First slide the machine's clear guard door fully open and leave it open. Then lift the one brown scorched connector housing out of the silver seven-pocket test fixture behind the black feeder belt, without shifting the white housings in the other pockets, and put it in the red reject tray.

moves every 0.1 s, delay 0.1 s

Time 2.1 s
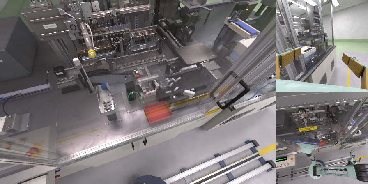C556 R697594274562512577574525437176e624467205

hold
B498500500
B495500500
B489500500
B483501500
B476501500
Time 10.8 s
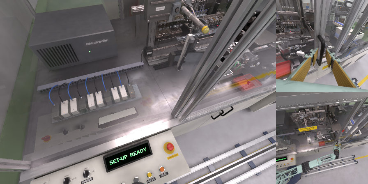C556 R785615382516554583598500481037e667553259

R501500500501500500474
hold
R500500500500500500500
hold
hold
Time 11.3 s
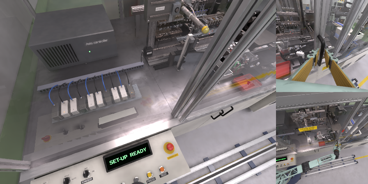C556 R785615382516553583598500481015e667553259

hold
R500499499
R493499497500499500500
R484499494500498500500
R473499489499497500500
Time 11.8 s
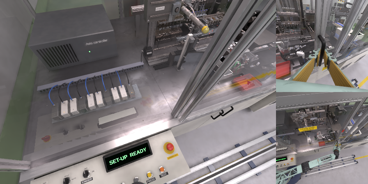C556 R783615382516550585598499482015e666548258

R462499485496496501500
R455499483495494502500
R451499483495492502500
R447499482496491501500
R445499481498492501500
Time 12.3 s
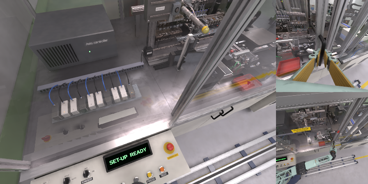C556 R762615374511553584599499488015e657523253

R444499480497491501500
R443499480495490502500
R444499481496490501500
R445499481498491501500
R445499481499491501500
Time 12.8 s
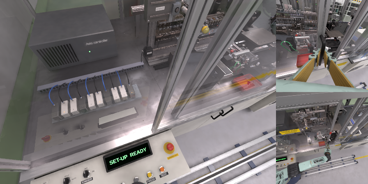C556 R734615364501554584600499499015e645503248

R445499481497490501500
R445499481497490501500
R446499481497491501500
R445500481498491501500
R445500481498491501500
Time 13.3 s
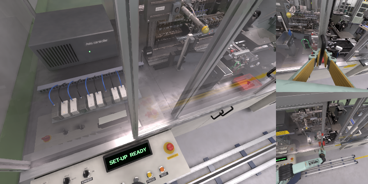C556 R706614354491556583599499511015e635489244

R445500481498491501500
R446500482498491501500
R446500482498491500500
R446500482497491500500
R445500482497491500500
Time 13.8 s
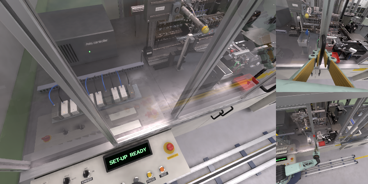C556 R678614345482557580597499523016e624477240

R445500482498491500500
R445500482498491501500
R445500482498491501500
R444500482498491501500
R445500482499491501500
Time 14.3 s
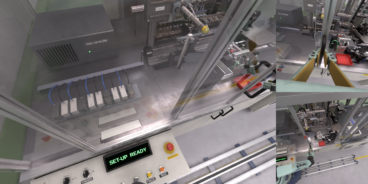C556 R650614335473559576594499534016e613468237

R445500483499491501500
R445500483498491500500
R445500482498491500500
R445500482499491501500
R446500482499491501500
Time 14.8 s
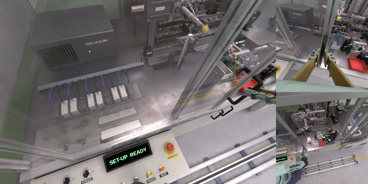C556 R622614325465561571589499545015e602460234

R446500482498492500500
R445500482498492500500
R445500482499492500500
R447500483499491500500
R450500484499491500500
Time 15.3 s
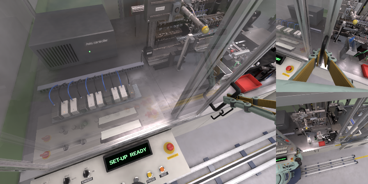C556 R594614316458562566584499554015e591454233

R456500486498492500500
R463500488499494501500
R471500490499495501500
R476500492500495501500
R483500494
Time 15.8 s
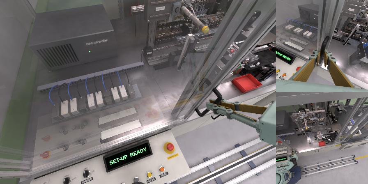C556 R576614310453563562579499561015e583451232

R488500496
R495500498499498500500
hold
R499500500
hold
